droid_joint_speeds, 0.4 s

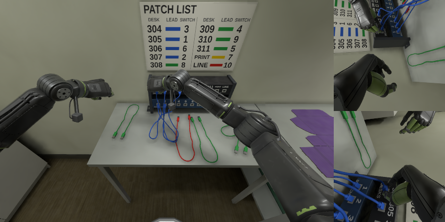R joints 74 12 -64 71 56 -46 -44, 675 56 987, 73 -1 -68, 8 99 7, 2, tips 16 34 123, 17 57 125, 6 45 63, -10 43 56, -22 42 51. L joints 61 59 -47 104 62 -56 -39, 593 299 1006, 63 32 -71, -46 89 -1, 15, tips 15 -26 124, 15 -68 125, 7 -43 74, -10 -40 66, -22 -39 59. Torso joints 374. Base. Head 0 42. Camera 105 2 1350, 75 0 -66, 0 -100 0

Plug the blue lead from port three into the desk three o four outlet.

[-0.01, 0.05, -0.02, 0.14, -0.01, -0.04, 0.01, 0.93, -0.003, -0.052, 0.016, -0.007, 0.051, 0.019, 0.000, 0.000, 0.000, 0.000, 0.000, 0.000, 0.000, 0.000, 0.000, 0.00, 0.02, 0.01, 0.02, 0.00, 0.00, 0.01, 0.84, 0.000, 0.000, 0.000, 0.000, 0.000, 0.000, 0.000, 0.000, 0.000, 0.000, 0.000, 0.000, 0.000, 0.000, 0.000, 0.000, 0.000, 0.000, 0.000, 0.00, 0.00]
